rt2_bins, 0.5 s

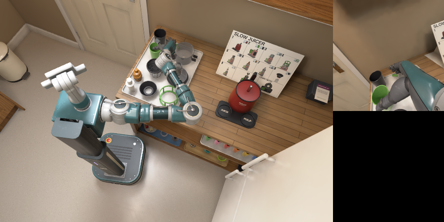R 561 -299 1018, 59 55 -59, 68 -74 0, 96, tips 15 -12 123, 21 106 124, 4 106 125, -13 107 122, -28 104 102. Base. Camera -340 -443 2151, 38 5 -92, 13 -99 0

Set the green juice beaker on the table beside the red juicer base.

0 128 128 110 128 128 128 0 128 128 128 128 128 128 128 128 128 128 128 128 128 128 128 128 128 128
